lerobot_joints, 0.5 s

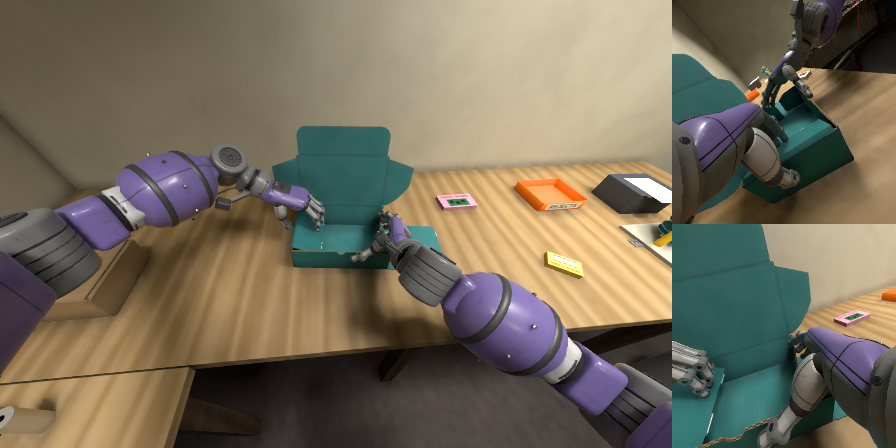R joints 47 39 -47 124 -2 -67 110, 518 -77 61, 43 57 -70, 83 -55 7, 96, tips 15 -25 116, 23 119 116, 4 119 118, -12 113 118. L joints 93 36 -76 70 121 -63 -73, 551 79 60, -1 -23 -97, 2 97 -23, 49, tips 15 -15 125, 21 -78 126, 4 -79 126, -13 -78 122. Torso joints 440. Base. Head 0 46. Camera 163 0 474, 69 0 -72, 0 -100 0
{"right_j1.pos": 46.8, "right_j2.pos": 38.6, "right_j3.pos": -46.9, "right_j4.pos": 124.0, "right_j5.pos": -2.0, "right_j6.pos": -66.9, "right_j7.pos": 109.6, "right_grip.pos": 100, "right_thumb_x.pos": 15.2, "right_thumb_y.pos": -25.1, "right_thumb_z.pos": 115.5, "right_index_x.pos": 23.2, "right_index_y.pos": 119.4, "right_index_z.pos": 116.2, "right_middle_x.pos": 3.5, "right_middle_y.pos": 119.1, "right_middle_z.pos": 117.5, "right_ring_x.pos": -12.2, "right_ring_y.pos": 113.2, "right_ring_z.pos": 118.1, "left_j1.pos": 93.1, "left_j2.pos": 36.3, "left_j3.pos": -76.0, "left_j4.pos": 70.1, "left_j5.pos": 121.0, "left_j6.pos": -63.1, "left_j7.pos": -72.8, "left_grip.pos": 51, "left_thumb_x.pos": 15.1, "left_thumb_y.pos": -14.5, "left_thumb_z.pos": 125.1, "left_index_x.pos": 21.1, "left_index_y.pos": -78.5, "left_index_z.pos": 125.8, "left_middle_x.pos": 3.8, "left_middle_y.pos": -78.6, "left_middle_z.pos": 125.5, "left_ring_x.pos": -12.5, "left_ring_y.pos": -78.3, "left_ring_z.pos": 121.9, "t1.pos": 439.8, "forward.pos": 0.0, "left.pos": 0.0, "turn_left.pos": 0.0, "pan.pos": -0.1, "tilt.pos": 46.1}

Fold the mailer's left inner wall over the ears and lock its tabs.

{"right_j1.pos": 47.0, "right_j2.pos": 38.4, "right_j3.pos": -47.0, "right_j4.pos": 123.6, "right_j5.pos": -1.4, "right_j6.pos": -67.1, "right_j7.pos": 109.4, "right_grip.pos": 100, "right_thumb_x.pos": 14.8, "right_thumb_y.pos": -24.4, "right_thumb_z.pos": 115.9, "right_index_x.pos": 20.6, "right_index_y.pos": 118.1, "right_index_z.pos": 116.2, "right_middle_x.pos": 3.9, "right_middle_y.pos": 118.7, "right_middle_z.pos": 117.7, "right_ring_x.pos": -12.3, "right_ring_y.pos": 113.1, "right_ring_z.pos": 118.2, "left_j1.pos": 100.7, "left_j2.pos": 32.5, "left_j3.pos": -84.9, "left_j4.pos": 73.0, "left_j5.pos": 106.3, "left_j6.pos": -63.3, "left_j7.pos": -59.0, "left_grip.pos": 0, "left_thumb_x.pos": 17.7, "left_thumb_y.pos": -48.7, "left_thumb_z.pos": 115.4, "left_index_x.pos": 20.5, "left_index_y.pos": -57.9, "left_index_z.pos": 121.1, "left_middle_x.pos": 3.9, "left_middle_y.pos": -68.9, "left_middle_z.pos": 123.3, "left_ring_x.pos": -12.6, "left_ring_y.pos": -73.4, "left_ring_z.pos": 121.9, "t1.pos": 439.8, "forward.pos": 0.0, "left.pos": 0.0, "turn_left.pos": 0.0, "pan.pos": 0.0, "tilt.pos": 46.1}
